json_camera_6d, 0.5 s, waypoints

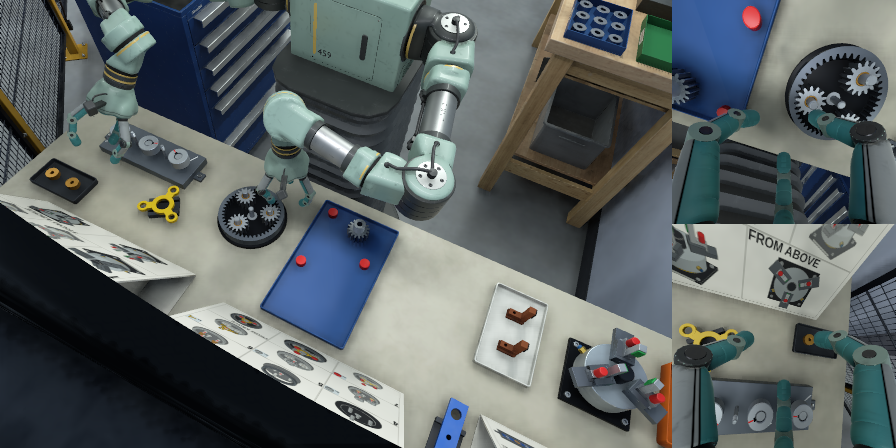R -507 -170 927, -46 77 44, -74 -61 28, 77, tips 0 -46 146, 40 23 146, -40 23 147. L -110 -71 976, -8 53 84, -88 35 -30, 63, tips 0 40 146, 34 -20 146, -34 -20 146. Base. Camera 896, 7 -52 -85
{"right": {"position": [-0.507, -0.170, 0.927], "rotation": [-0.487, 0.197, -0.851, -0.740, -0.611, 0.282], "gripper": 0.077, "thumb": [0.000, -0.046, 0.146], "index": [0.040, 0.023, 0.146], "middle": [-0.040, 0.023, 0.147]}, "left": {"position": [-0.110, -0.071, 0.976], "rotation": [0.459, 0.771, -0.442, -0.885, 0.353, -0.304], "gripper": 0.063, "thumb": [0.000, 0.040, 0.146], "index": [0.034, -0.020, 0.146], "middle": [-0.034, -0.020, 0.146]}, "base": [0.000, 0.000, 0.000]}

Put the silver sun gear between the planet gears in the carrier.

{"right": {"position": [-0.507, -0.171, 0.928], "rotation": [-0.489, 0.196, -0.850, -0.739, -0.611, 0.284], "gripper": 0.077, "thumb": [0.000, -0.047, 0.146], "index": [0.040, 0.023, 0.146], "middle": [-0.040, 0.024, 0.147]}, "left": {"position": [0.057, -0.015, 0.973], "rotation": [0.458, 0.773, -0.439, -0.886, 0.360, -0.291], "gripper": 0.064, "thumb": [0.000, 0.039, 0.146], "index": [0.034, -0.020, 0.146], "middle": [-0.034, -0.020, 0.146]}, "base": [0.000, 0.000, 0.000]}
